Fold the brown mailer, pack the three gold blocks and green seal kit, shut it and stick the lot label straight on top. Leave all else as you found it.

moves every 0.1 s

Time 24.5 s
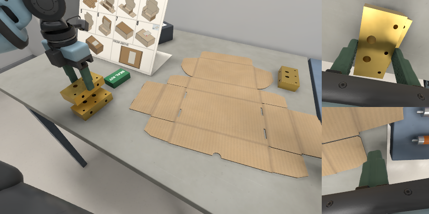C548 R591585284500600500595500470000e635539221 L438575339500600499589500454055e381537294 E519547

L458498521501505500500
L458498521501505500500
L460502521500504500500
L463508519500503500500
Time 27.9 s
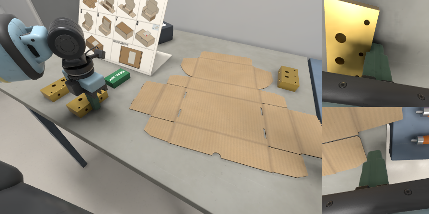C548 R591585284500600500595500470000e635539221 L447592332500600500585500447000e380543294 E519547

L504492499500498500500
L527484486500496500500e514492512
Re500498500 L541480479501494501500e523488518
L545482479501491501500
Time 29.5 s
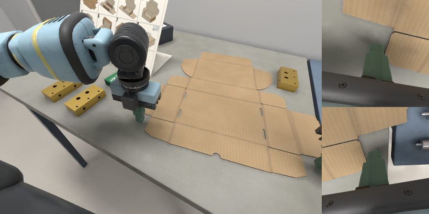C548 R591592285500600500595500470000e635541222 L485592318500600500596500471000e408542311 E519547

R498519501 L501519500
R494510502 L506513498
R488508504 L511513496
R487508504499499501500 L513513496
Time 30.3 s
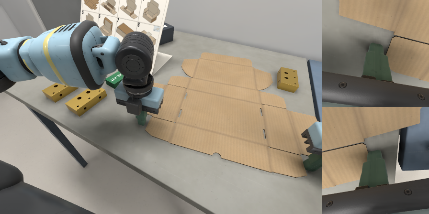C548 R589595287502600500596498470000e634543225 L486594319498600502596503472000e411543312 E519547

R496505501 L512506496
R497504501 L510505496
L506505498
hold
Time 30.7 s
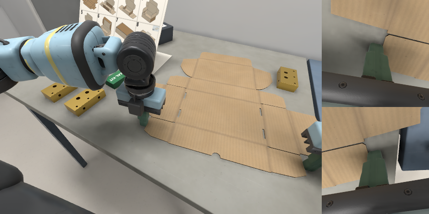C548 R588595286501600500596499470000e634543225 L488594317499600501596501471000e412543312 E519547

hold
R498502501 L503503499
R497501500 L502501498
R490501497 L495501495
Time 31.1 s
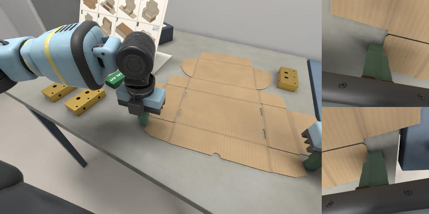C548 R588595286501600500596499470000e634543224 L488594317500600501596501471000e411543312 E519547

R483501493 L487501491
R478501490 L482501489e484497494
R477501490e498498505 L482501489
R478501491 L483501490
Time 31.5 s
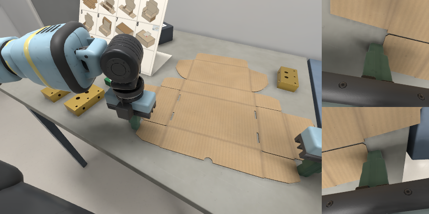C548 R581595282501600500595499470000e633542226 L481593313500600501596500471000e404542309 E519547

R478501491 L483501490
R478501491 L482501490
R479501492 L483501490
R486501495 L490501493
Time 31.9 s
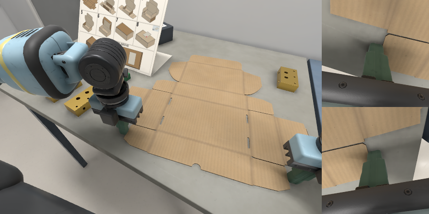C548 R574595278501600500595499470000e632542229 L473594309500600501596500471000e396542305 E519547

hold
hold
R496501500
R495500500 L501499499
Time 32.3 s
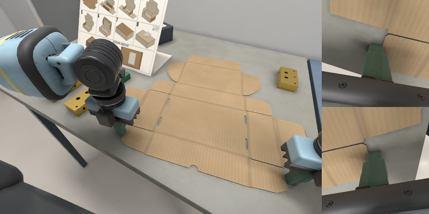C548 R573595278501600500596499470000e632542229 L472594309500600501596500471000e396542305 E519547

R495495500 L502494499
R495489501 L503489499
R495484502 L505485498
R494484502 L507484498
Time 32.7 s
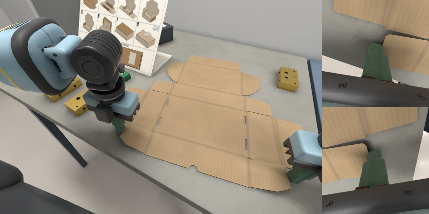C548 R572590278501600499596499470000e631541230 L473589309499600500596501471000e396541305 E519547

R492483503 L509483498
R492485503 L508485498
R502499499 L499499501
R512515496 L489515504
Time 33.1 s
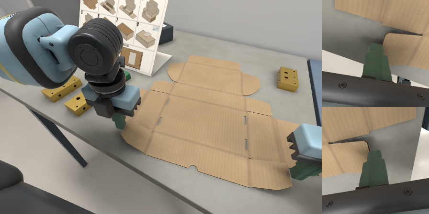C548 R572587278501600499596499471000e631539231 L473586309500600500596500471000e397539306 E519547

R511521497e506506487 L489521503
R504520499e503505494 L495520501
R497512501 L502512500
R493503502 L507503498
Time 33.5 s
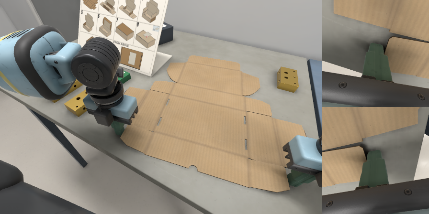C548 R573594278500600500596500471000e632542228 L472593309500600500596500471000e395543304 E519547

R492492503 L509492498
R492485503 L509485497
R488480504 L513480496
R483479505 L516479495
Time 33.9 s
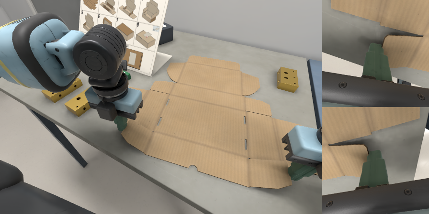C548 R569587279501600499595499470000e630539232 L475586308499600500596501471000e399540307 E519547

R479482506 L521482494e520486508
R476485508 L525485492
R470491510501499504500 L531490490499500496500
R466496512502500506500e487498520 L534496490498500494500
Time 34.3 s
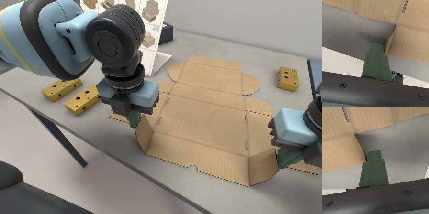C548 R558581282498600500596502471000e625536240 L486579304502600499595497470000e408535310 E519547

R464502511502500507500e487501519 L535502489498500493500
R466509511503500507500e486504518 L534509489498500493500
R472516509502500506500e490511514 L528517491498500494500
R479521507502500505500e494514509 L522521493498500495500
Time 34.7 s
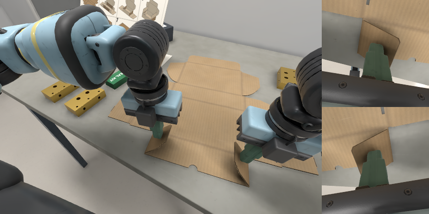C548 R545586286489599503595512471000e619538248 L500585300511599496595488471000e417538313 E519547

R486524505501500503500 L514523495
R493519505500500500500 L509519499501500500500
R504497513498500494500 L504498513503500506500
R515475522496500488500 L500476528504500511500
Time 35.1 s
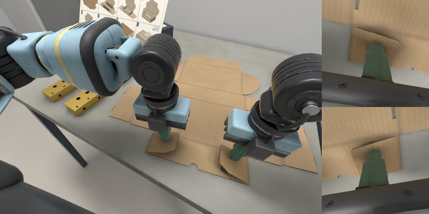C548 R544588291494600502595507471000e616540252 L503587304506600498595493470000e422540314 E519547

R525474529497500491500 L497475539503500509500
R533486532499500496500 L493486545501500504500
R541495527 L484495546
R546500518 L473500542
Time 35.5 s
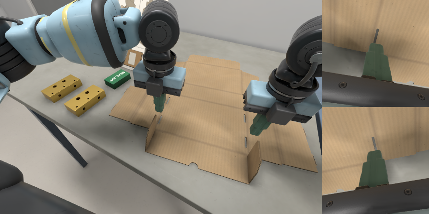C548 R559583303500600500596500470000e615536252 L497581323500600500596499470000e423536314 E519547

R551504503500500500500e523502474 L460505533e465501493
R555507490e527504467 L450508525
R555508485e527506463 L447508520
R556509485e523506464 L446508520
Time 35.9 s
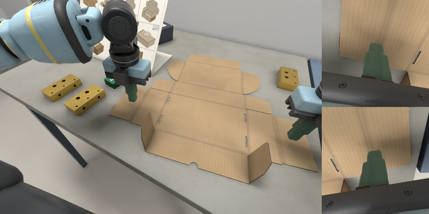C548 R584585300500600500596500470000e626537239 L475584334501600500596499470000e405538309 E519547

R556509485e520505464 L446508521
R552509486e516503467 L450509520
R532505491e509502480 L468506512
R511501497e503500493
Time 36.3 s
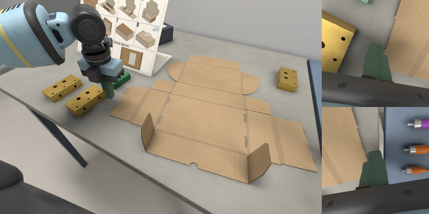C548 R601589296500600500596500471000e633539226 L458588340501600500596499470000e391540302 E519547

Re500501500
L501499501
hold
R499501500 L500501500
R500508502 L502508501
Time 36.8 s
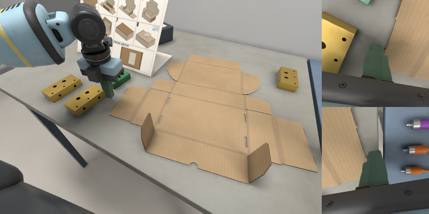C548 R601589296500600500596500470000e633540226 L458587340500600500596500470000e391540302 E519547

R501515504 L503515503
R502518504 L503518504
R500516504 L503516503
R494509504 L507510500
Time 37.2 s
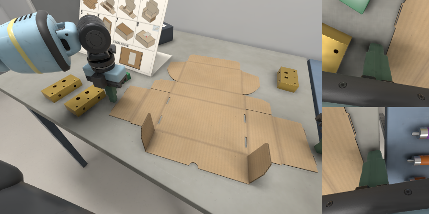C548 R602595297500600500596500470000e633542227 L459594342500600500596500470000e393542303 E519547

R489505505 L512506498
R490505505 L512506497
R494504503 L509505498
R495502502 L506503499
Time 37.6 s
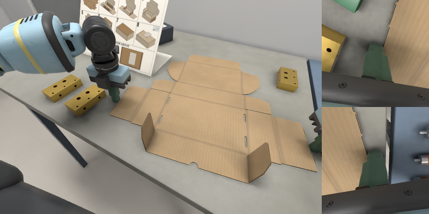C548 R600595298501600500595499470000e632543229 L462594342499600501596501471000e395543305 E519547

R496499502 L505500499
R496491502 L505492499
R494482502 L506483498
R491478502 L509478497
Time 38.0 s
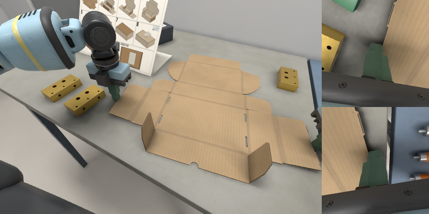C548 R599591298501600500595499470000e632541229 L462590341499600501596501471000e395541305 E519547

R488478503 L512478496
R485479505 L515479495
R483481506 L517481494
R481484506 L519484494e512488505
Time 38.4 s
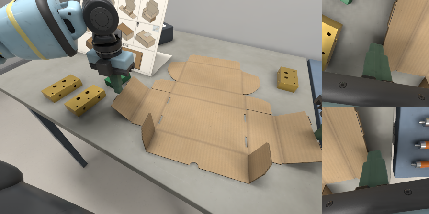C548 R594582300501600500595499470000e630537233 L467581340499600501596501471000e399538307 E519547

R481487506 L520487494e515490506
R481490506 L520490494
R483491508 L518492497
R495486518e490490515 L515487511
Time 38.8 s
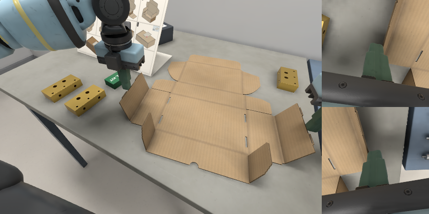C548 R587577303500600500595499470000e627535238 L475576338500600500596500471000e405535309 E519547

R507483528e487489518 L511483527
R510493535e484495522 L513493535500500500500
R508509539e481501525 L516509536
R508518540 L518519536
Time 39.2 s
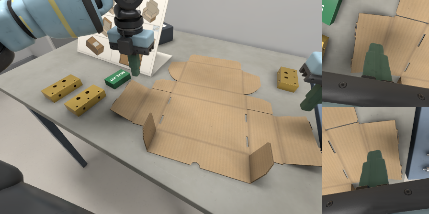C548 R590574317500600500596500470000e619532247 L480573351500600500596500470000e416533313 E519547

R507520538 L517521535
R507527532 L514527530
R506531525 L510531523
R504521514 L505521513e512506502
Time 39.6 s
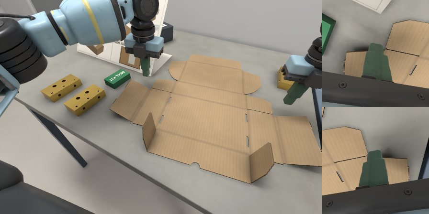C548 R593585331500600499596500470000e610537256 L486584364500600499596500471000e428538315 E519547

R501507505
hold
R500500499500500500500
hold
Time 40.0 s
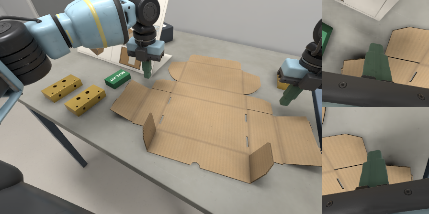C548 R593587332500600500596500471000e610538257 L487586366500600500596500470000e429538315 E519547

hold
hold
R500509500 L501509499
R501517500 L503517499
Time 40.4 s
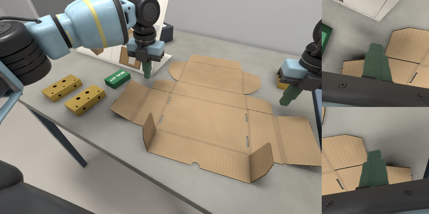C548 R593589332500600500596500470000e610539257 L487587366500600500596500470000e429539315 E519547

R501521501 L503521499
R500519501 L504519499
R494511502 L508512497
R488504504 L512506496
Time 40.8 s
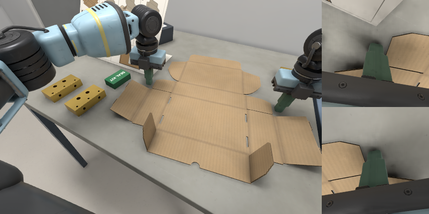C548 R593595333501600500595500470000e610542258 L488594366500600501596501471000e430542316 E519547

R489504504 L513506496
L509506497
R498502501 L506504498
R498499501 L506501498
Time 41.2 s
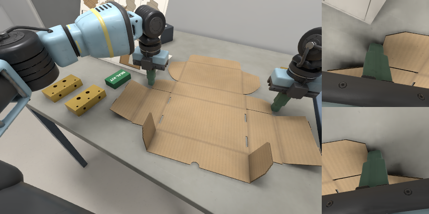C548 R591595334501600500595499470000e609542259 L490593365499600501596501471000e432542316 E519547

R497494501 L506496498
R497488502 L506490498
R494483502 L506484497
R492482502 L507483497
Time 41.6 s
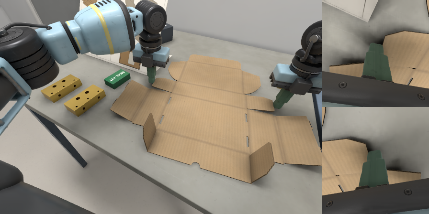C548 R590591334501600500595499470000e608540259 L491590364499600501596501471000e432541315 E519547

R491483502 L509483497
R491486502 L509485497
R500499500 L500499500e497496499
R511514497 L490514503
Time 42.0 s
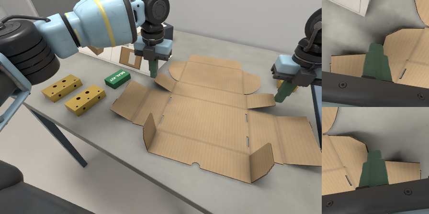C548 R589586334501600500596499470000e607538259 L492585364499600500596501471000e433538316 E519547

R511522497 L490521504
R504520499 L495521502
R498512501 L502512499
R494502502 L506502497
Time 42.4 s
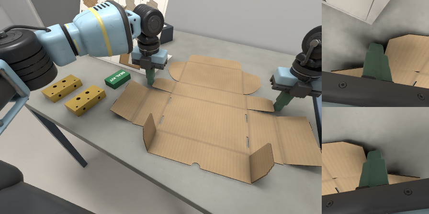C548 R591594333500600500596500471000e609542258 L490593365500600500596500471000e431542315 E519547

R492492502 L509492497
R491485502 L509485497
R487481504 L513480496
R482479506 L517479494
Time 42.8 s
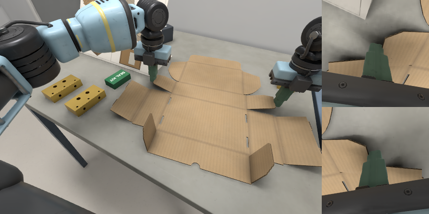C548 R589590334501600500595499470000e607539260 L492589364499600500596501471000e434539316 E519547

R478481507 L522481493
R474485508 L526485492
R468491510501500504500 L533491490499500496500
R466495512502500506500 L536497489498500494500e520498499
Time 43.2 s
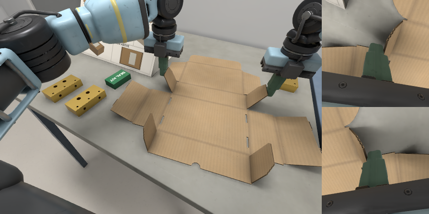C548 R578581337499600500595501470000e601535264 L503580361501600500596498470000e441536315 E519547

R465501512502500507500 L535501489498500493500e516500498
R466509511502500506500 L533508488498500493500
R471517509502500506500 L528517490498500494500
R479521508502500505500 L522522493498500495500
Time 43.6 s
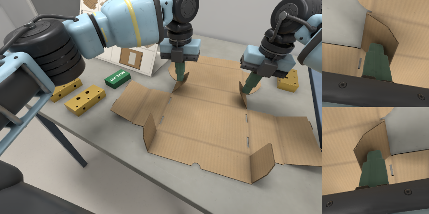C548 R564584341489599503595511470000e595538267 L517583356511599497595488470000e448538315 E519547

R486523505 L514523496
R492519503 L508518498500500500500
R498491501499500495500 L502493500502500505500
R503461499497500490500 L498466500503500508500
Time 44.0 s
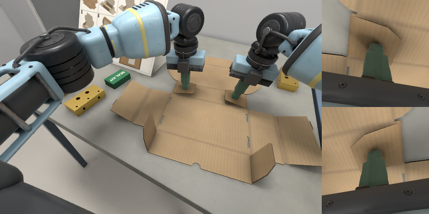C548 R560589343490599503595511470000e592540268 L521588355510599497595489471000e452541314 E519547

R509448496497500491500 L493453497503500508500e509470496
R516453495497500494530 L487457493502500507530e499471498
R519473496494500498500 L486470485502500504500
R519493498490500502500 L486484478503500501500
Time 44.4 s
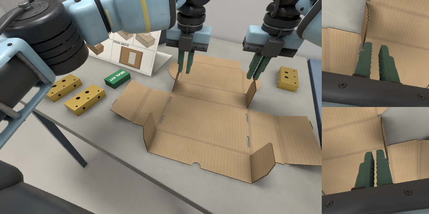C548 R566570341499600497595500470013e586529270 L517570351501600501596499470020e451529313 E519547

R518502499489500504500 L485491474503500500500
R511501499493500502500 L485494465503500499500
L483497455504500498500
L479499451505500498500e463498500
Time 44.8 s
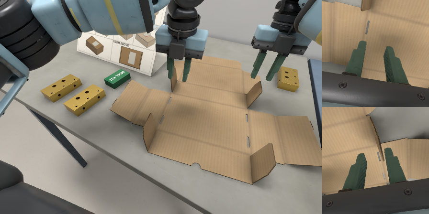C548 R571570341496599486595500470030e578529272 L510567336502600507596500470030e436529314 E519547

L476499452505500498500e466496498
L474499452505500498500e466495496
L472500453504500498500
R500500500 L473504454504500499500
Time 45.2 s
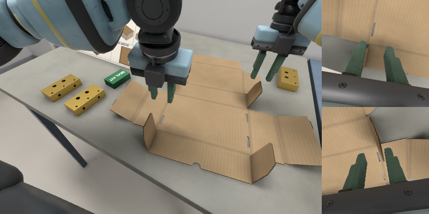C548 R571570341496599486595499470030e578529272 L499567314505599516596500470030e421527312 E519547

L478507457504500499500
L487507472503500499500
L495503489
hold
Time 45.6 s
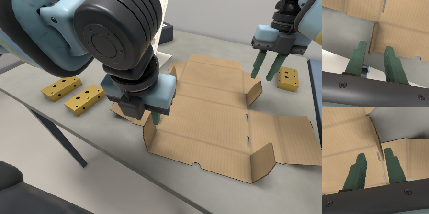C548 R571570341496599487595500470030e578529273 L493569302506598521596500470030e416527312 E519547

hold
R502509499500499500494 L500509503499500500494
R504518498 L500518505
R503520498 L501520505
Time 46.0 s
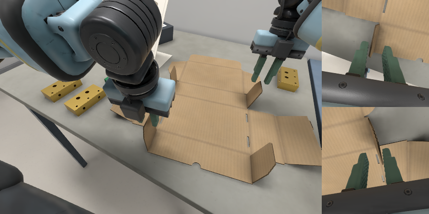C548 R572574341497599486596499471024e581531272 L493573303506598520596500471024e416529312 E519547

R499517498500500501493 L502516503500500500493
R497510499 L502510501
R497502501501500500493 L503503500500500500493
R498498499505500498500 L503499502495500501500
